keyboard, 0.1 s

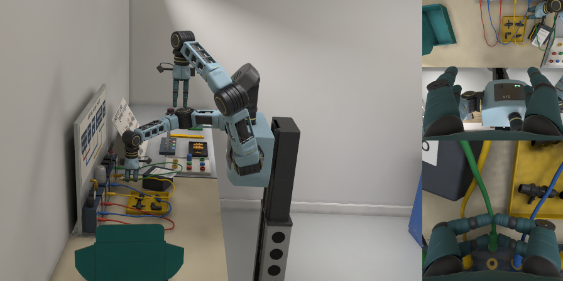R -306 985 1991, 2 100 0, 8 0 -100, 0, tips 19 -8 108, 19 8 108, -19 12 107, -19 -11 107. L -84 488 1715, 0 100 0, -3 0 100, 112, tips 19 66 131, 19 -66 131, -19 -66 131, -19 66 131. Base. Camera 1032, 2 35 94, 100 -6 0

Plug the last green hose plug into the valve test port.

-
